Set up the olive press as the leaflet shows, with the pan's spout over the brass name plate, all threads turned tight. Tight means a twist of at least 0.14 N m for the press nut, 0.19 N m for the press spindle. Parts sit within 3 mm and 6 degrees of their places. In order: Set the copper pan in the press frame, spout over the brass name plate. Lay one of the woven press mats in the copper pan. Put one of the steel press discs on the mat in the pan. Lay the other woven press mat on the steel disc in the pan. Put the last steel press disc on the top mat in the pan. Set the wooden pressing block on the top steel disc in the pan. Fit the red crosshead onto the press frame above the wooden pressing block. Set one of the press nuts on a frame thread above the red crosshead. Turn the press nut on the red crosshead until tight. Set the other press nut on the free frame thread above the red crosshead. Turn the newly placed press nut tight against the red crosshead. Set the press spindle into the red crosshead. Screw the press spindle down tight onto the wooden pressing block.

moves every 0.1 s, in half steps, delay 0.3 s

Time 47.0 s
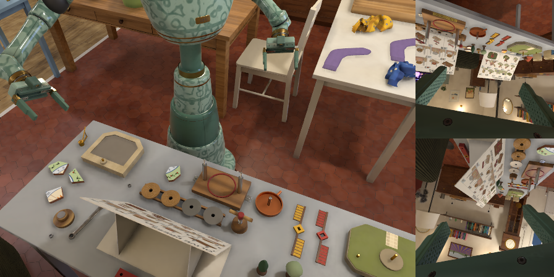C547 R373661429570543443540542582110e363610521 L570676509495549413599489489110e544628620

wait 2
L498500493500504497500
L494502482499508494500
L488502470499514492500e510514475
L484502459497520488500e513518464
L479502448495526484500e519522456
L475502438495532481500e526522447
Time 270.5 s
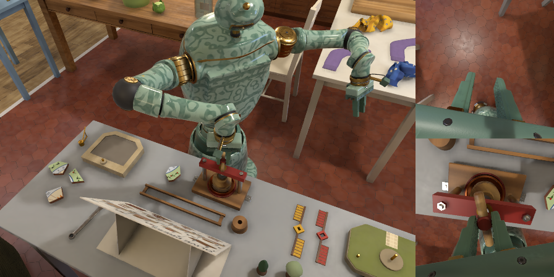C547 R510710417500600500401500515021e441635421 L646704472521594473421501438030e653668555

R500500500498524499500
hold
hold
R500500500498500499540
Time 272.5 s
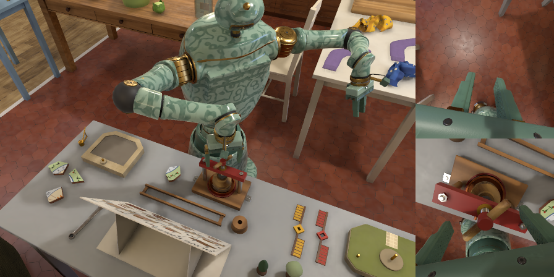C547 R510710417500600499404500473100e440638420 L646704472521594474421500438030e653668555

R499500502500396500500
R499498502499396502500
R499498502499394502500
R500500500502394501500
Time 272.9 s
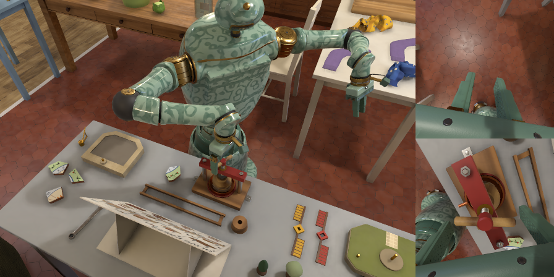C547 R510710417500600500451500413100e439645418 L646704472521594474421500438030e653668555

R500500500502396501500
R499500502500396500500
R499500502500394500500
R499500502500394500500
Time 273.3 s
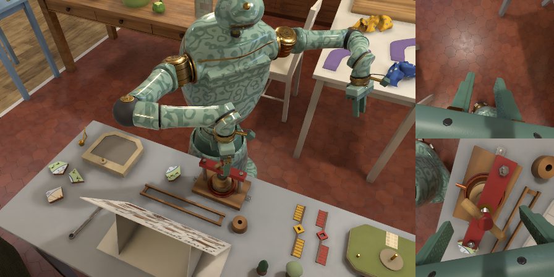C547 R510710417500600500527500404100e438650417 L646704472521594473421500438030e653668555

R500500500500394500500
R500500500499394502500
R500500500499394502500
R499498502502394501500
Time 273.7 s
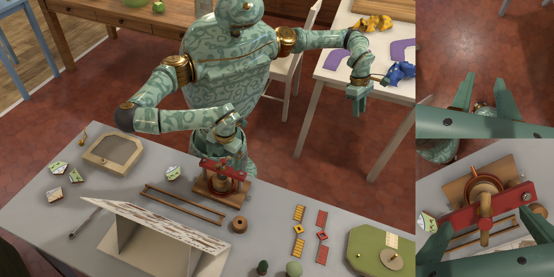C547 R510710417500600500587500451100e438656417 L646704472521594473421501438030e653668555

R499500502502396501500
R499500502500396500500
R500500500500394500500
R500500500500394500500
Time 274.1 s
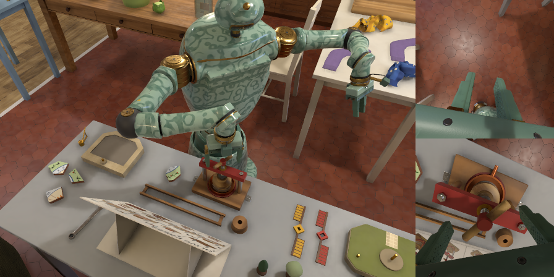C547 R510710417499600500593501537100e439662416 L646704472521594473421500438030e653668555

R499500502500396500500
R499500502502396501500
R499500502502394501500
R500500500500394500500
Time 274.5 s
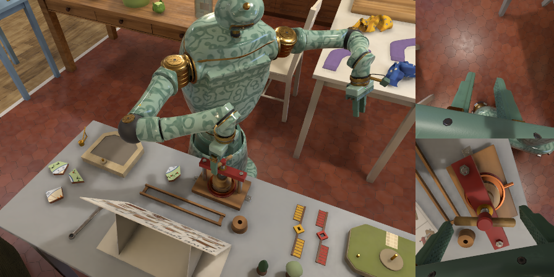C547 R510710417500600499549501587100e439667416 L646704472521594473421500438030e653668555

R500500500500394500500
R499498502500402500500
R500498503500438500500
hold
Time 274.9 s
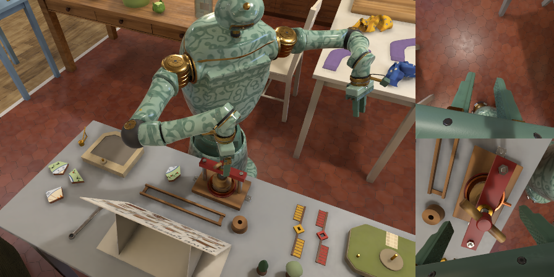C547 R510710417500600499464501593100e441674416 L646704472521594474421500438030e653668555

R500500500
hold
R499500502500500500460
R499500502500500500460
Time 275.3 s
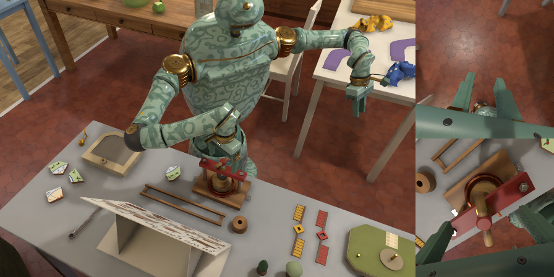C547 R510710417500600499432501573100e441676416 L646704472521594474421501438030e653668555

R499498502500500500460
R500498500500502500460
R500500500500502500462
R500500500500500500500
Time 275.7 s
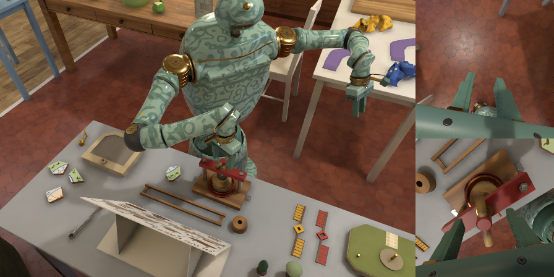C547 R510710417500600499432501573054e441676416 L646704472521594474421501438030e653668555

R499500502500506500500
R499500502500542500500
R499500502500582500493
R499500502500604500504
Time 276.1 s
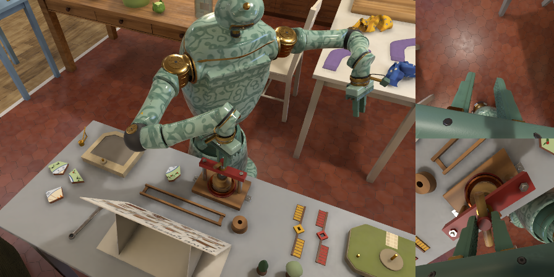C547 R510710417500600499434501575021e441676416 L646704472521594474421501438030e653668555

R499502502500606500500
R499502502500606500500
R499502502500606500500
R499502502500606500500
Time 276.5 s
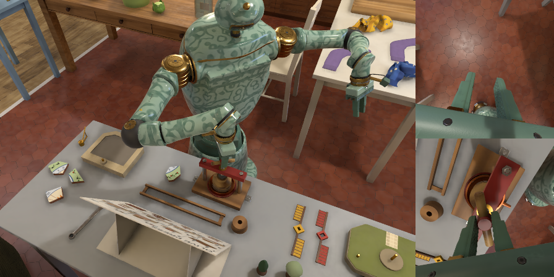C547 R510710417500600499486501599021e440672416 L646704472521594474421501438030e653668555

R499502502500606500500
R499502502500604500500
R499502502500604500500
R499502502499606502500
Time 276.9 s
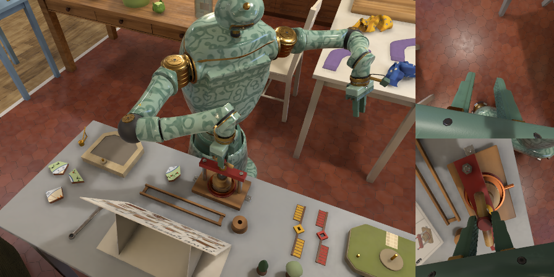C547 R510710417500600500568500574021e439664416 L646704472521594474421501438030e653668555

R499502502499606502500
R499502502497606500500
R499502502497604500500
R499502502500604500500
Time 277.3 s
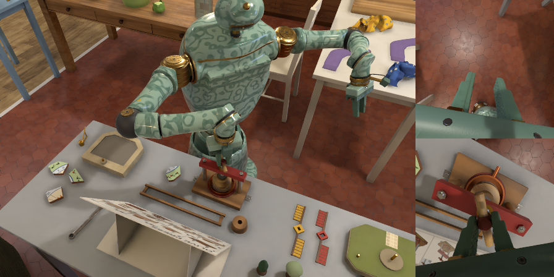C547 R510711417500600500599500514021e438660416 L646704472521594474421501438030e653668555

R500502503500606500500
R500502503500606500500
R500502503500606500500
R500502503498606499500
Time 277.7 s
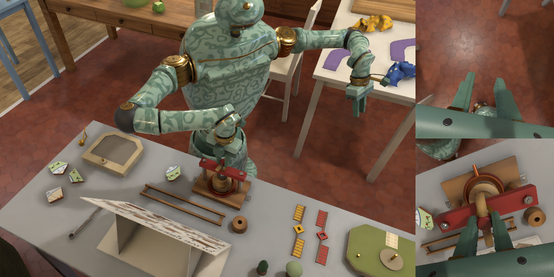C547 R510711417500600500574500433021e438654417 L646704472521594474421501438030e653668555

R502502501498604499500
R502502501498604499500
R500500500498598499500
R500500500498564499500
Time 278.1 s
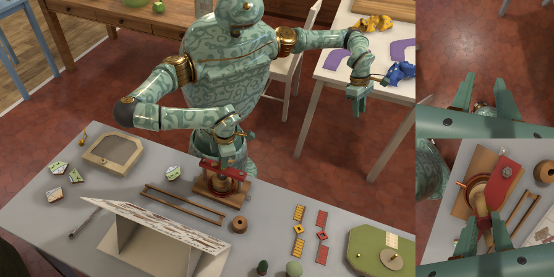C547 R510711417500600500515500401021e438650417 L646704472521594474421501438030e653668555

hold
hold
hold
R500500500500524500507
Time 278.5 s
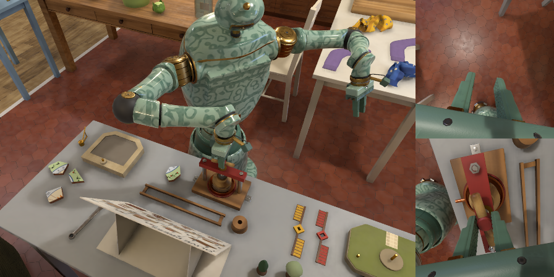C547 R510711417500600500460500408021e439646418 L646704472521594474421500438030e653668555

R500500500500546500500
R500498500500552500500
R499498502500546500507
R500498500498538499500
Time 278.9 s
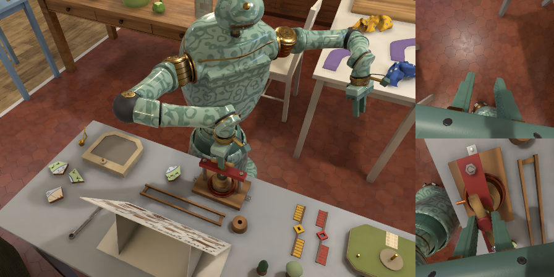C547 R510711417500600500446500416022e439645418 L646704472521594473421501438030e653668555

R500498500497532500500
R500498500500528500500
R500498500500526500507
R499498502500518500507
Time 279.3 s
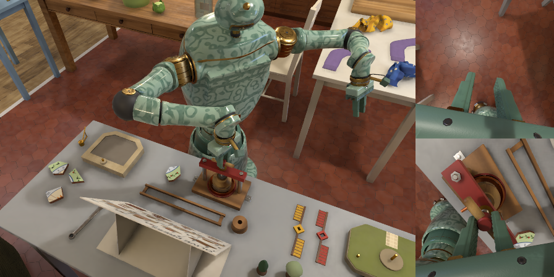C547 R510711417500600500427500432022e439644419 L646704472521594474421501438030e653668555

R499498502500512500507
hold
R500498500500508500507
R500498500500506500523
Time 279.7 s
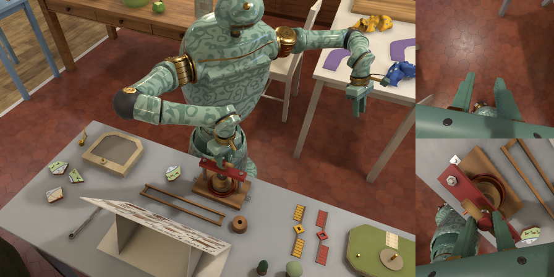C547 R510711417500600500420499440025e440643419 L646704472521594474421501438030e653668555

hold
hold
hold
hold
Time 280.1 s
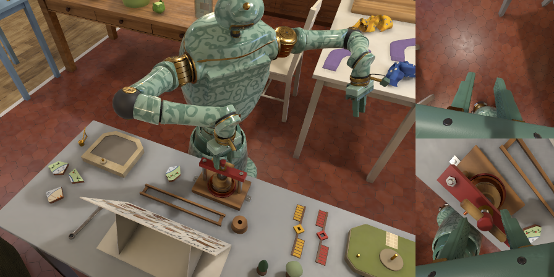C547 R511711417500600500419500442048e440643419 L646704472521594473421501438030e653668555

R499500502
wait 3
R499476502500500500540
R496452499500500500540
R478434498498500499540
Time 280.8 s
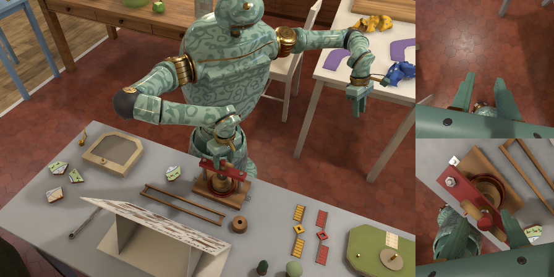C547 R510711417499600500418500442048e440642419 L646704472521594474421501438030e653668555

R458426495500500500529
R438434495
R429448493
R440466496
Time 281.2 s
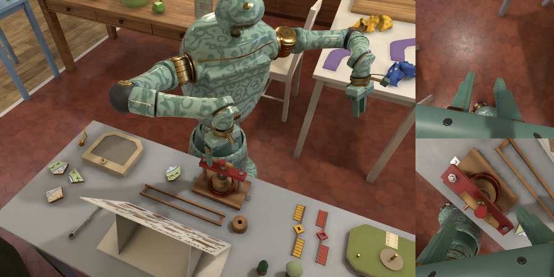C547 R507701417500600499418500442105e437639421 L646704472521594473421500438030e653668555

R458478498
R478488498
hold
hold
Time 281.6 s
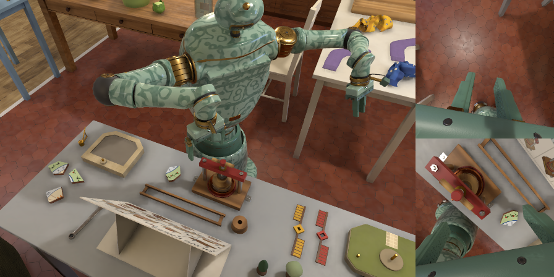C547 R494690415500600500418500442110e423638430 L646704472521594473421500438030e653668555

hold
hold
hold
hold
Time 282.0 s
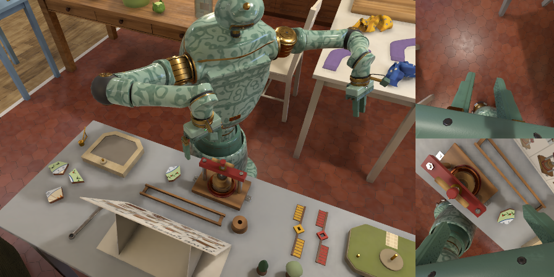C547 R493690415500600500418499442110e423638430 L646704472521594474421501438030e653668555

hold
hold
hold
hold
